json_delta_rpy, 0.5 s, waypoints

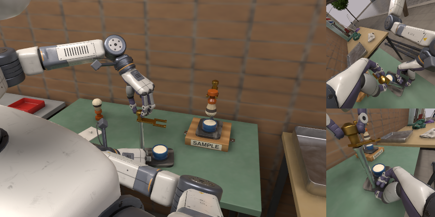R 526 159 30, 65 32 -69, 46 -89 1, 14, tips 15 32 125, 24 61 125, 6 61 125, -10 40 66, -21 39 59. L 559 160 201, 0 0 -100, 8 100 0, 22, tips 16 -27 125, 24 -64 126, 7 -64 126, -10 -43 56, -22 -42 51. Base. Camera -15 -255 584, 77 44 -47, 49 -87 -1

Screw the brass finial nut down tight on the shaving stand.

{"right": {"position": {"x": 1.0, "y": -0.1, "z": -16.3}, "rotation": {"roll": 0.0, "pitch": 1.5, "yaw": -0.1}, "grip": 0.18, "thumb": {"thumb_x": -0.1, "thumb_y": 0.5, "thumb_z": -0.5}, "index": {"index_x": 0.0, "index_y": 0.4, "index_z": -0.2}, "middle": {"middle_x": -2.2, "middle_y": 7.8, "middle_z": 4.5}, "ring": {"ring_x": 0.0, "ring_y": 0.1, "ring_z": 0.0}, "little": {"little_x": 0.4, "little_y": 0.0, "little_z": 0.7}}, "left": {"position": {"x": 2.9, "y": 0.8, "z": -2.6}, "rotation": {"roll": 0.0, "pitch": 0.2, "yaw": 48.2}, "grip": 0.33, "thumb": {"thumb_x": -1.1, "thumb_y": 3.7, "thumb_z": -0.1}, "index": {"index_x": -1.1, "index_y": -6.1, "index_z": 0.0}, "middle": {"middle_x": 0.0, "middle_y": -6.0, "middle_z": 0.0}, "ring": {"ring_x": 0.1, "ring_y": 2.2, "ring_z": 7.9}, "little": {"little_x": 0.8, "little_y": 2.9, "little_z": 7.2}}, "base": {"forward": 0.0, "left": 0.1, "turn_left": 0.0}}
